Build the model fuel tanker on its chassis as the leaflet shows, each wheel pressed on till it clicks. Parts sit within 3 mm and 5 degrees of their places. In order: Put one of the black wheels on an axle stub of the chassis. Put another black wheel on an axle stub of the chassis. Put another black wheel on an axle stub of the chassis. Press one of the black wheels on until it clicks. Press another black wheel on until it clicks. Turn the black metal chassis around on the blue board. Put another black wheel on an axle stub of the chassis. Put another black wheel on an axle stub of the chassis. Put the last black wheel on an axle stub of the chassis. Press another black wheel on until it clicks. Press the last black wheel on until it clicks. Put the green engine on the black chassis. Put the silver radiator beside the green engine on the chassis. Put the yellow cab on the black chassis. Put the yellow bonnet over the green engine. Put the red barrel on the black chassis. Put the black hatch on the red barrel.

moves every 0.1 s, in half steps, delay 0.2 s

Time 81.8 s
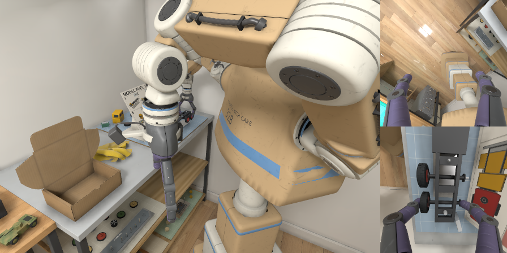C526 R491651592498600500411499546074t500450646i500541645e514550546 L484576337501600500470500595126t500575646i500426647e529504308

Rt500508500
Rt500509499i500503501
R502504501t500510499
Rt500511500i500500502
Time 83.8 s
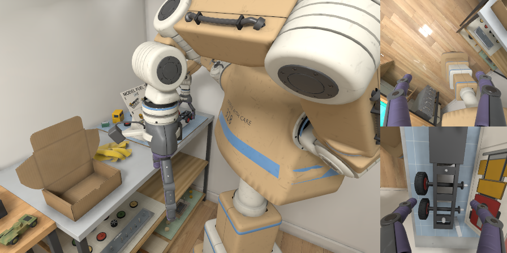C526 R489652587500600499412501547110t500437646i500563647e514549546 L484576338501600500470500595126t500575646i500426647e529504307

R494496481
R500498494
hold
hold
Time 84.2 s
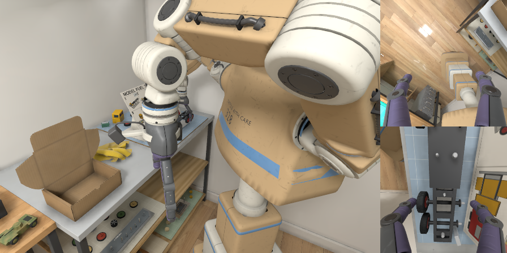C526 R485652580501600499412501548110t500437646i500563647e515547546 L484576337501600500470500595126t500575646i500426647e529504307

hold
R503496497t500512500i500488500
R501496496499498502500
Rt500510500i500488500
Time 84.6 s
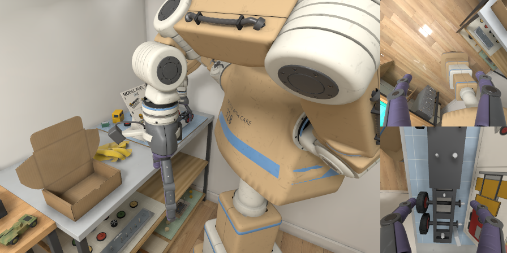C526 R485652580501600499412501548109t500437646i500563647e515547546 L484576338501600500470500595126t500575646i500426647e529504307

Rt500495500i500489500
Rt500502502i500490501
Rt500516501i500475498
Rt500530499i500458492
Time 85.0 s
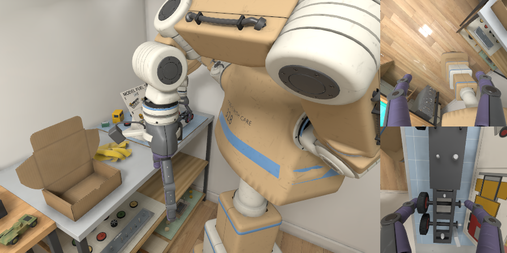C526 R485652580500600499412501547090t500444646i500550647e515547546 L484576337501600500470500595126t500575646i500426647e529504307

Rt500533498i500454489
Rt500536495i500449485
Rt500537494i500449484
Rt500536494
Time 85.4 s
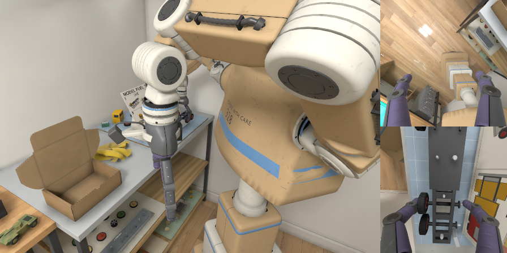C526 R484652580500600499411501546084t500446647i500547647e515547546 L484576337501600500470500595126t500575646i500426647e529504307

Ri500453487
Rt500508500i500503501
Rt500509500i500504501
Rt500511500
Rt500512499i500502500
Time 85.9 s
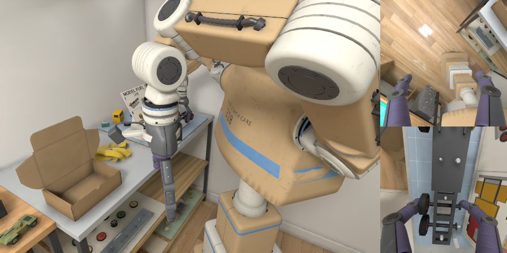C526 R484652579500600498411501545076t500448646i500541646e515547546 L484576337501600500470500595126t500575646i500426647e529504308

Rt500513499
Rt500514499
Rt500514499i500499500
Rt500498501i500514500
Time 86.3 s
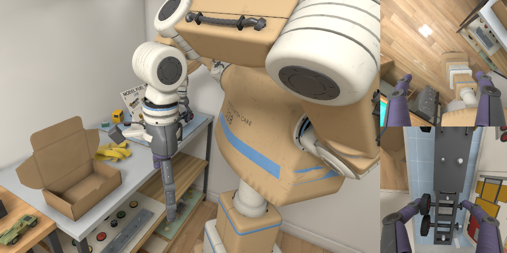C526 R485652579500600498411501545078t500450646i500545646e515547546 L484576337501600500470500595126t500575646i500426647e529504308

Rt500490502i500522500
Rt500487501i500525498
Rt500489500i500511499
Ri500499500
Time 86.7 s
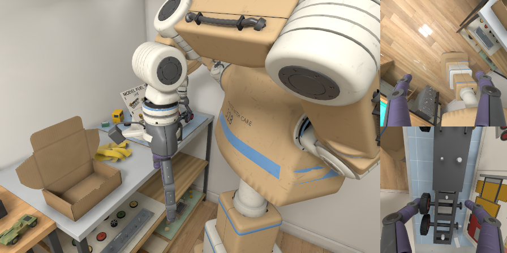C526 R485652580500600499411501546094t500447647i500557647e515547546 L484576337501600500470500595126t500575646i500426647e529504308

Rt500498499i500494501
hold
hold
hold
